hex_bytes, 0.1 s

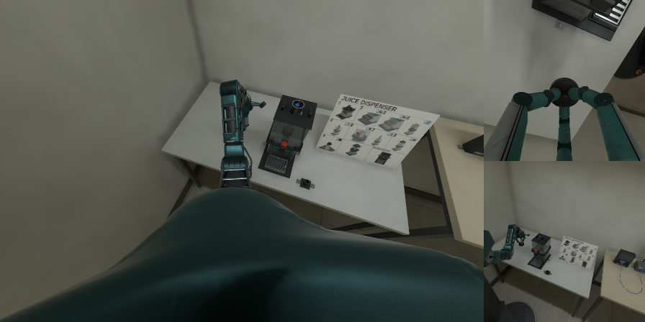R -5 602 530, -2 100 0, -51 0 -86, 17, tips 0 -16 151, 14 8 151, -16 9 151. Base. Camera 792, 0 88 47, 100 0 0

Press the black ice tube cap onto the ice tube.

8A97866EB7FC804898DD8800800800800800800800800800800800800
